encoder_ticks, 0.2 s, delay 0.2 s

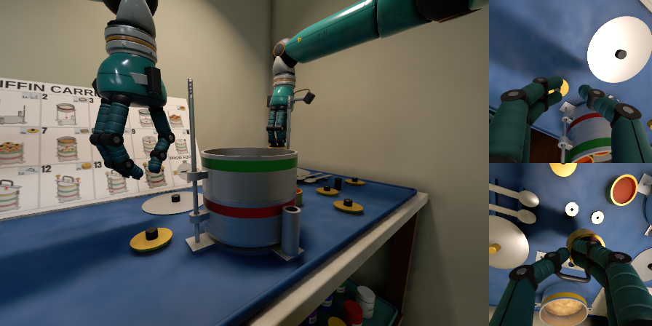R joints 121 65 -96 63 -66 88 77, 617 -311 128, -2 6 -100, -56 83 6, 3, tips 0 -9 145, 12 10 147, -12 11 146. L joints 129 43 -92 92 -70 80 28, 490 11 106, 0 0 -100, 70 -71 0, 20, tips 0 19 146, 12 -18 147, -12 -19 146. Torso joints 414. Base. Head -22 9. Camera 187 -34 153, 92 -36 -16, -37 -93 0
3426,2791,958,2766,1292,3046,2929,3,0,-9,145,12,10,147,-12,11,146,3512,2535,1007,3096,1250,2959,2367,20,0,19,146,12,-18,147,-12,-19,146,414,0,0,2048,1803,2152

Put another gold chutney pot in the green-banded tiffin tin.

3519,2813,973,2955,1301,3097,2725,0,0,5,139,12,-2,142,-12,1,142,3516,2537,1006,3097,1251,2959,2367,21,0,20,146,12,-18,147,-12,-19,146,413,0,0,2048,1803,2152
